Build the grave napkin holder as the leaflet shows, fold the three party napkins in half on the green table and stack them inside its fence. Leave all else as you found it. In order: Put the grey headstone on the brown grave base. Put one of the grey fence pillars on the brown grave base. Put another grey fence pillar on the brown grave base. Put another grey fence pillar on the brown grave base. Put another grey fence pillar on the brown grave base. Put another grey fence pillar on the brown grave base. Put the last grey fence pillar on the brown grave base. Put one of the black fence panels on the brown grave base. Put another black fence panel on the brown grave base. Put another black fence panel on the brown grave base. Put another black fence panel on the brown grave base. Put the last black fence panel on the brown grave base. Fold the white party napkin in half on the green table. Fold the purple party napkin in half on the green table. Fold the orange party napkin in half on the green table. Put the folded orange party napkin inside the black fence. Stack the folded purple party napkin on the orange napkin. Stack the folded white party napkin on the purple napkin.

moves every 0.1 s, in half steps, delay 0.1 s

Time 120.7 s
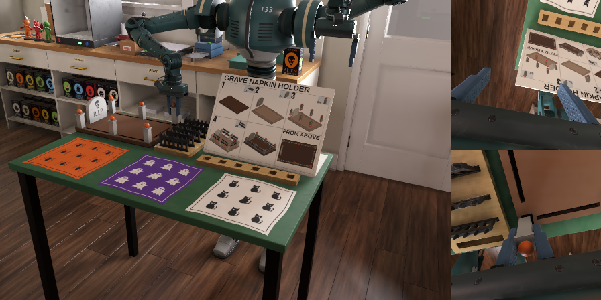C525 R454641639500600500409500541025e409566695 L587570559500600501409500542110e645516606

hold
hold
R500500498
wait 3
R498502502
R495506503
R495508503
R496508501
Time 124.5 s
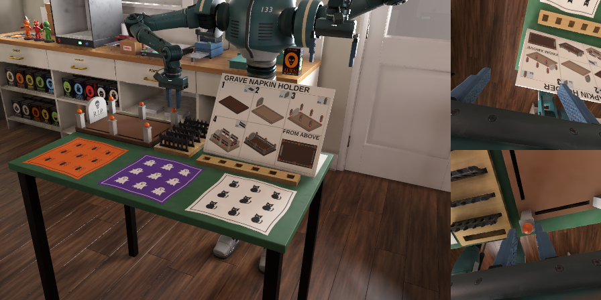C525 R455631638500600500407500537028e408562696 L587570559500600501409500542110e645516606

R511496492500466498500
R514498490500466498500
R514500490500466500500
R516500490500464500500
R516500490500464500500
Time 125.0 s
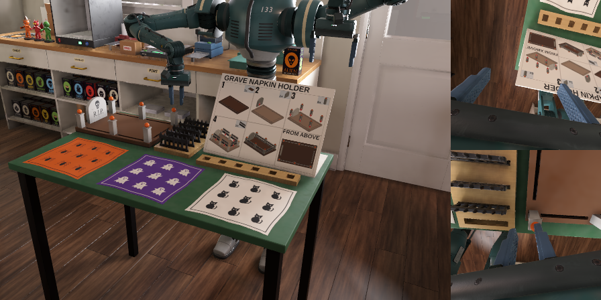C525 R458630636500600500400500506028e409563691 L587570559500600501409500542110e645516606

R516502490500466500500e502500476
R516502488498466500500e502496476
R514500488498466500500
R516500490500466500500
R516500490500466500500
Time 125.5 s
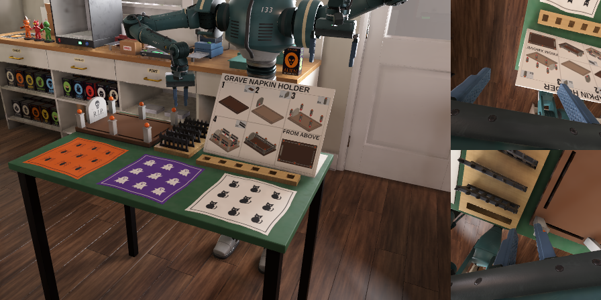C525 R462630633500600500404500473028e409563685 L587570559500600501409500542110e645516606

R516500490500466500500
R514500490500466500500
R516500488500466500500
R516498488500466500500
R516500490500464500500
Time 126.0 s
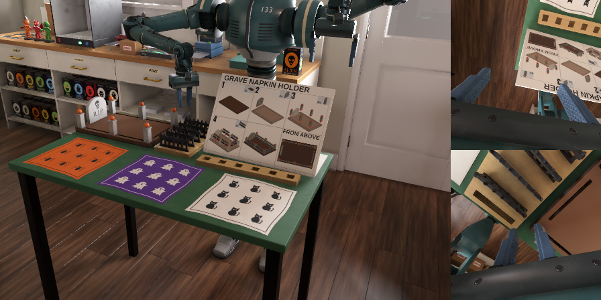C525 R467630630500600500417500444028e411563678 L587569559500600501409500542110e645516606

R514500490500464500500
R514500490500466498500
R513502492500466498500
R520506491500468500500
R525512486500470500500
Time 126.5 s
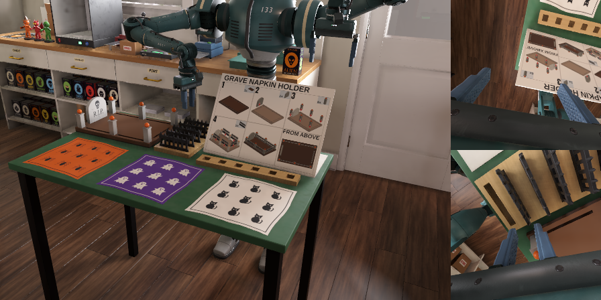C525 R471630628500600500440500420028e412564673 L587569559500600501409500542110e645516606

R533524481500474500500e517510456
R538534480500478500500
R531530483498486500500
R522520491500492500500
hold
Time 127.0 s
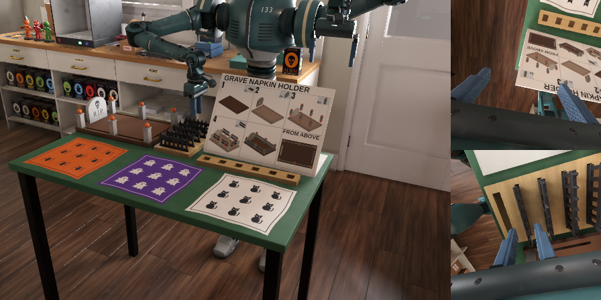C525 R479637623500600500457500410028e417568663 L587570559500600501409500542110e645516606

hold
R500500500
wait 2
R500504500
R500512500
R500522502498498500500
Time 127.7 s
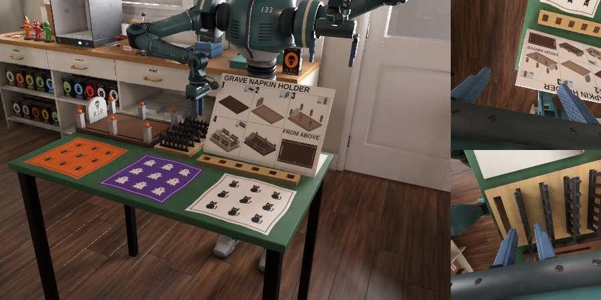C525 R480638623500600500457500410028e417569663 L587570559500600501409500542110e645516606

R500530502
R500532500
R500534500
R500534500
R498532500
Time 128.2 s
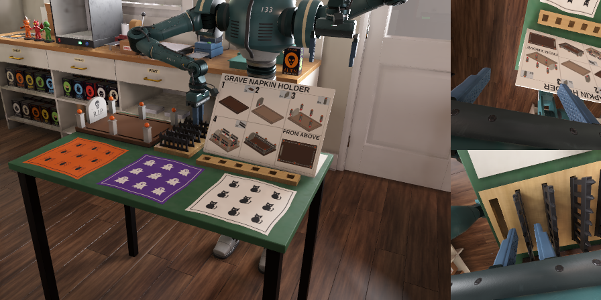C525 R480646623500600499458500409028e418573663 L587570559500600501409500542110e645516606

R500524500
R500514500
R500508500
hold
hold
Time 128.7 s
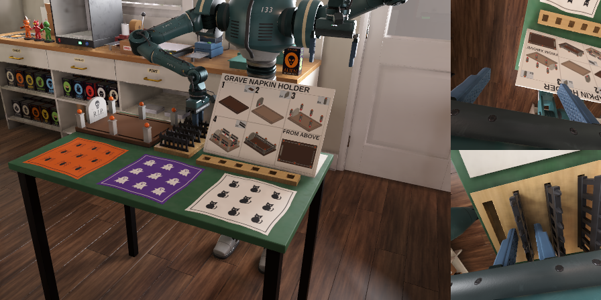C525 R479651623500600499458499409028e419575663 L587570559500600501409500542110e645516606

hold
R500498500500500500494
hold
R500500500500500500494
R500500500500500500494
R500500500500500500494
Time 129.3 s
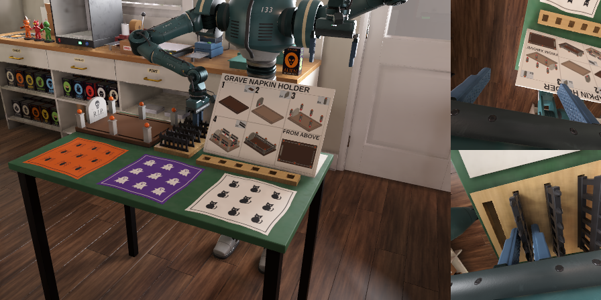C525 R479651623500600499458499409016e419575663 L587570559500600501409500542110e645516606

R500500500500500500494
hold
R500500500500500500497
hold
R500500500500500500497
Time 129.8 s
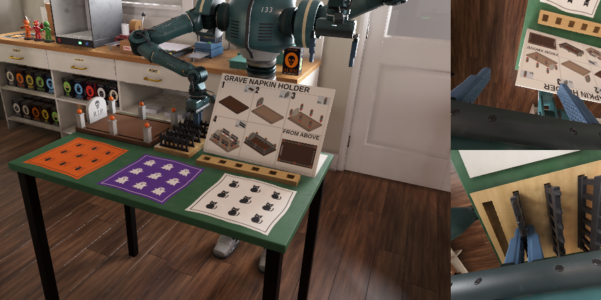C525 R479651623500600499458499409007e419575663 L587570559500600501409500542110e645516606

hold
hold
R500492500
R500482500
R500466500
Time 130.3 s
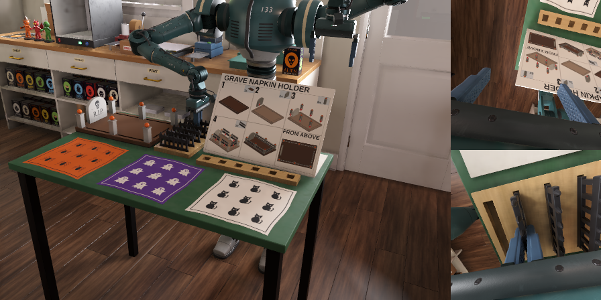C525 R480649623500600499458499409007e419574663 L587570559500600501409500542110e645516606

R500450500
R500430500e490460496
R498416500502500500500
R491412503
R480420509
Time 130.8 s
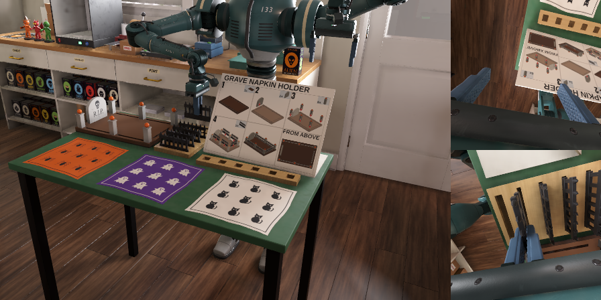C525 R479630624500600500458500409007e416564664 L587570559500600501409500542110e645516606

R454448521
R432474534
R421492540
R419498540
R419502540
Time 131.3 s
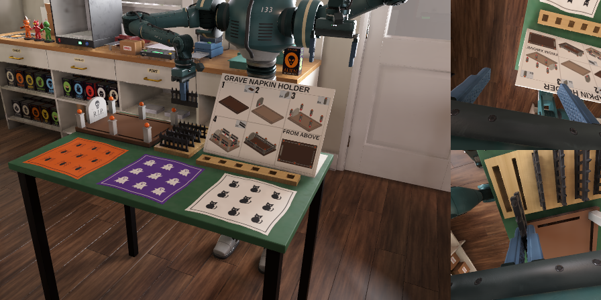C525 R461622632500600500458500409007e409558685 L586570559500600501409500542110e645516606

R419500540
R417500540
R417500540
R419500540
R419500540
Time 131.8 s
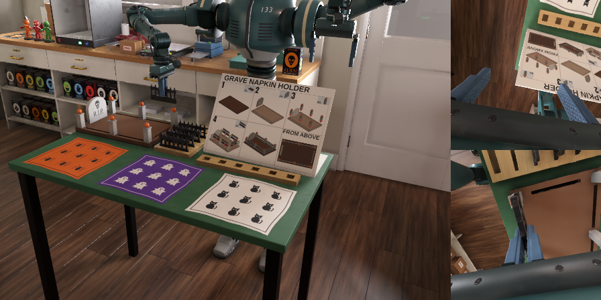C525 R439623642500600500458500409007e409554710 L587570559500600501409500542110e645516606

R419500540
R419500540
R417500540
R419500540
R419500540
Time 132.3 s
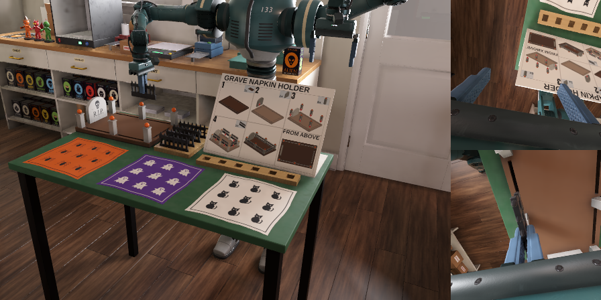C525 R417623653500600500458500409006e414551726 L587570559500600501409500542110e645516606

R419502540500498500500
R421514538
R432530536
R458556522
R482576509
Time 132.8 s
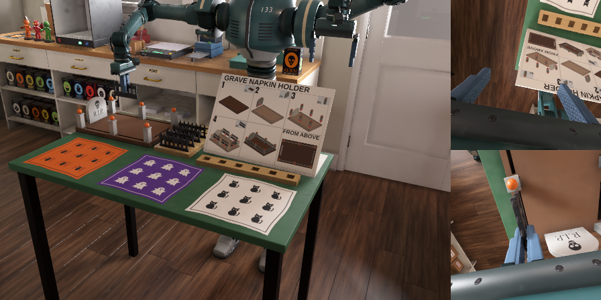C525 R398629662501600500459500409006e416550731 L586569559500600501409500542110e645516606

R495574503
R500560502
R500538500
R500522500
R502510498
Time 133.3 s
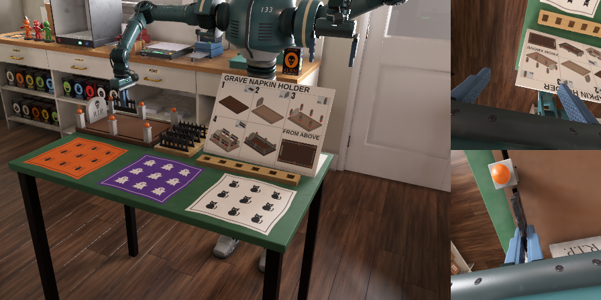C525 R398643662501600500459500409006e414552726 L586569559500600501409500542110e645516606

hold
R500500500
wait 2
R504504503
R505508505
R505510505
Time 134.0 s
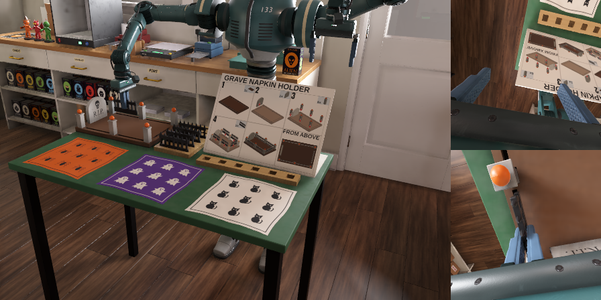C525 R398645663500600500459500409006e414552726 L587570559500600501409500542110e645516606

R504512503
R502510500
R500508500
R500508500
R500508502
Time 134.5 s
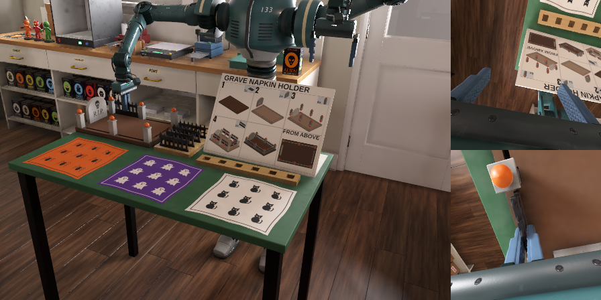C525 R399647663500600500459500409006e413553725 L587570559500600501409500542110e645516606

R500510502
R500510500
R500510498
R500510500
R500510500
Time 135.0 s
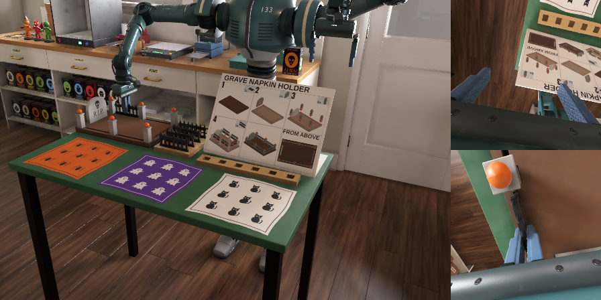C525 R399650663500600500459500409006e413554724 L587570559500600501409500542110e645516606

R500506500
R500504500
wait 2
R500508500
R500514500
R500518500
R500524500
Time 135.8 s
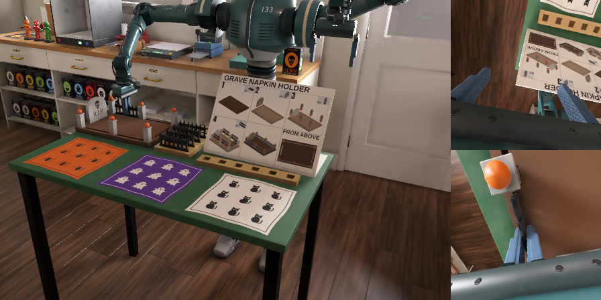C525 R399651663500600500459500409006e413554724 L587570559500600501409500542110e645516606

R500528500
R500532502
hold
R500534502502500500500
hold
hold
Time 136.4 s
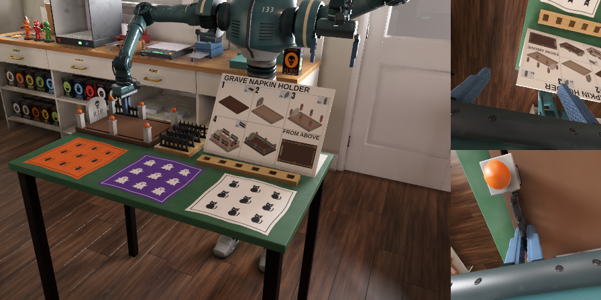C525 R399651663500600500459500409007e413554723 L587570559500600501409499542110e645516606

R502528502
R502524502
R502518502
R500512500
R500508500
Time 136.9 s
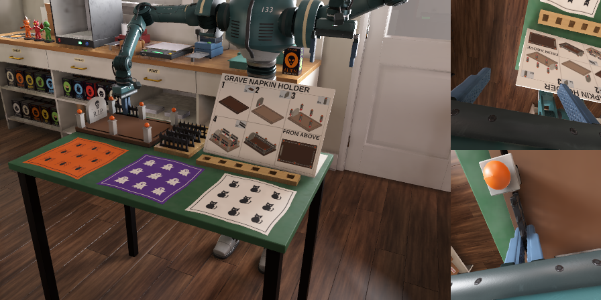C525 R399651663500600500459500409007e413554724 L587570559500600501409500542110e645516606

R500502500
R500498500
R500492500
hold
hold
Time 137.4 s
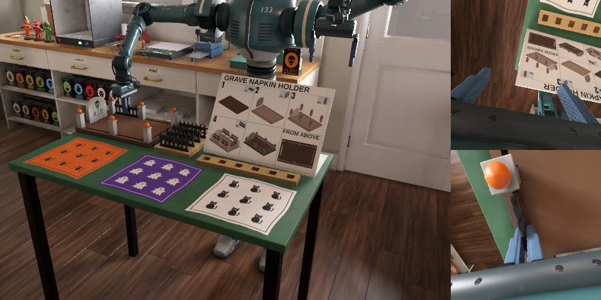C525 R399650663500600500459500409007e413554724 L587569559500600501409500542110e645516606

hold
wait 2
R502504500
R502506500
R500508500
R500506500
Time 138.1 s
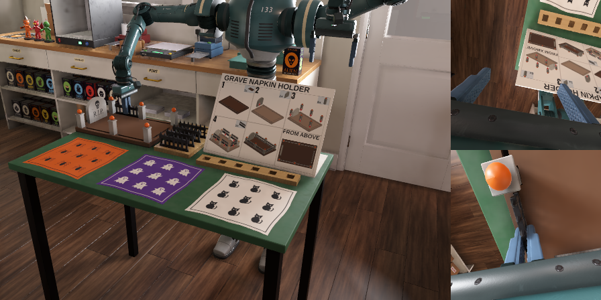C525 R399651663500600500459500409007e413554724 L587569559500600501409500542110e645516606

R500504500
hold
hold
R500502502500500500522
R500500502
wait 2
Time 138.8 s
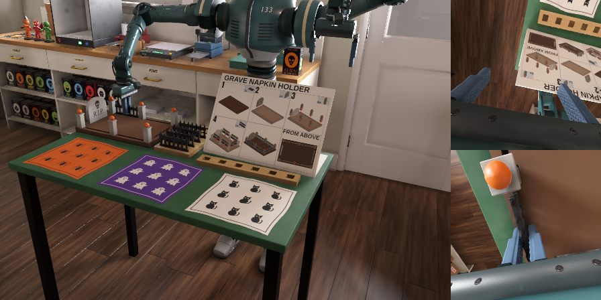C525 R399651663500600500459500409021e413554724 L586570559500600501409500542110e645516606

hold
hold
hold
hold
hold
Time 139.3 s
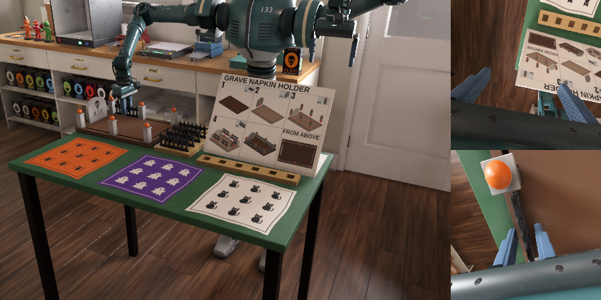C525 R399651663500600500459500409029e413554724 L587569559500600501409500542110e645516606

hold
R500494498
R500484498
R500468500
R500454500
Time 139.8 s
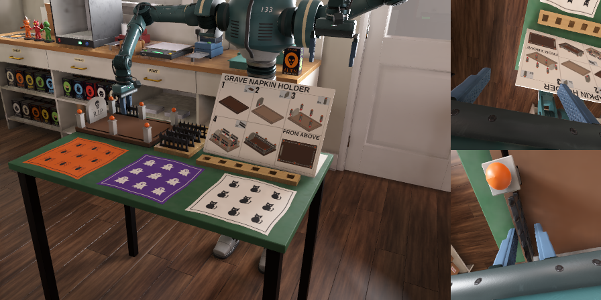C525 R399649663500600500459500409029e413553725 L586569559500600501409500542110e645516606

R500434498
R505424495
R525434484
R545452469
R559476459
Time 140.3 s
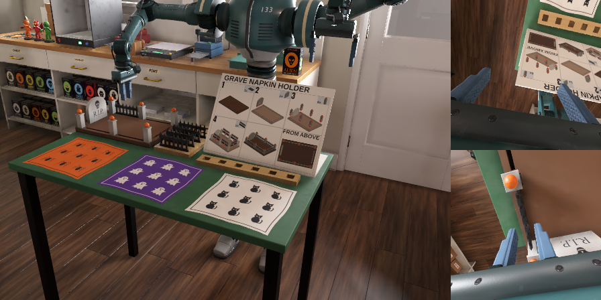C525 R403631661500600500459500409029e415550730 L587569559500600501409500542110e645516606

R566492454
R570500452
R573502451
R573502451
R571500450
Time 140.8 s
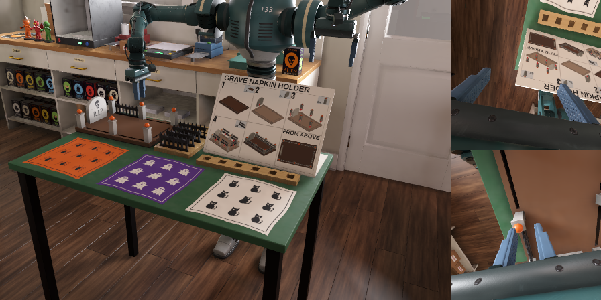C525 R421629648500600500459500409029e411555718 L587569559500600501409500542110e645516606

R570500452e483512439
R572502453
R570500452498502500500
R570500452
R570500452
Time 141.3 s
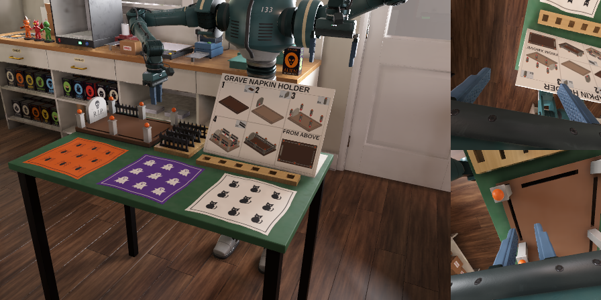C525 R440629636500600500458500409029e408559700 L587570559500600501409500542110e645516606

R570500452
R570500452
R570500452
R570502452
R570502452
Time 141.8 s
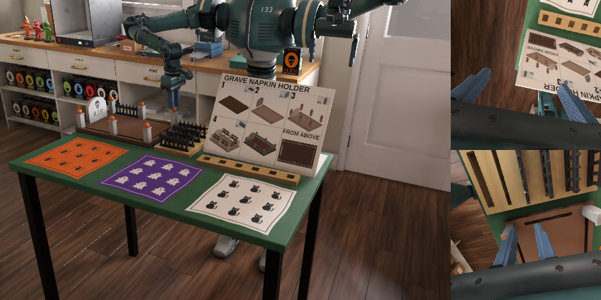C525 R460629623500600500458500409029e411565677 L587569559500600501409500542110e645516606

R568506452500500500500e529514418
R561514457e532514426
R541530472e526518453
R518542491
R502536498
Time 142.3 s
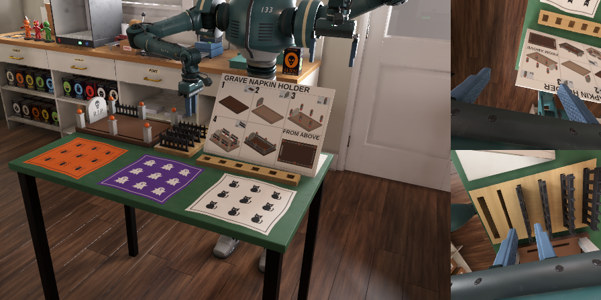C525 R475634613500600500458500409029e418570662 L587569559500600501409500542110e645516606

R500524500
R500510500
hold
hold
R500500500
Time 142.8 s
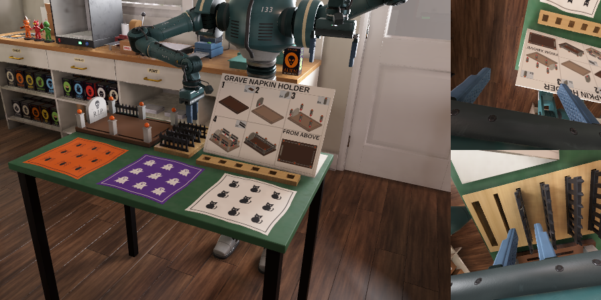C525 R475638613500600500458500409029e419572662 L587570559500600501409500542110e645516606

hold
hold
R500506500
R500514500
R500528502
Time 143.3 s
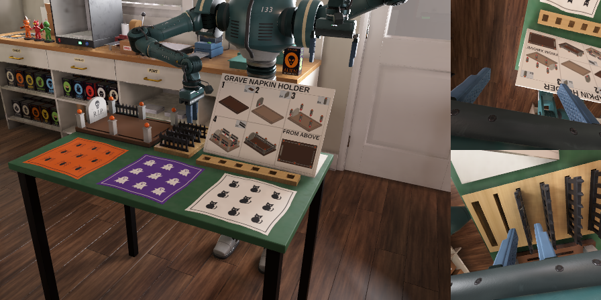C525 R475639613500600500458500409029e419572662 L587570559500600501409500542110e645516606

R500538502500502500500
R500542500
R500540500
R500530500
R500520502
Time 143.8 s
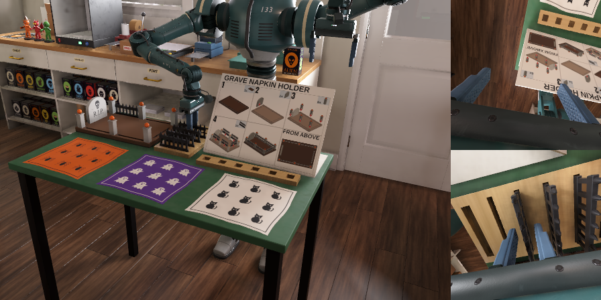C525 R475649613500600500457500410029e421577662 L587570559500600501409500542110e645516606

hold
hold
hold
R500500500500500500494
hold
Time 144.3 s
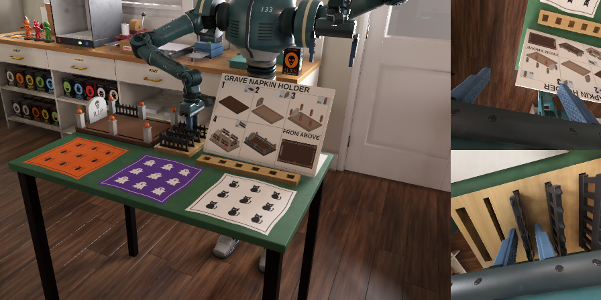C525 R475651613500600500457500410028e421578662 L587570559500600501409500542110e645516606

hold
R500500500500500500494
hold
R500500500500500500494
hold
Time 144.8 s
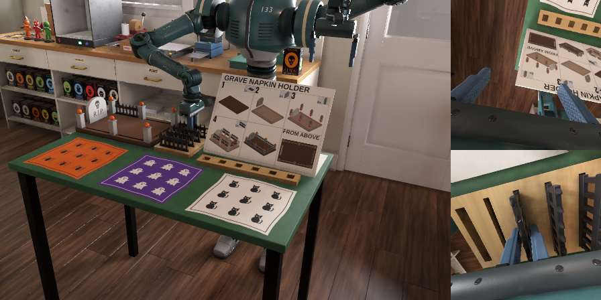C525 R475651613500600500457500410011e421578662 L587570559500600501409500542110e645516606

R500500500500500500497
hold
R500500500500500500497
hold
hold
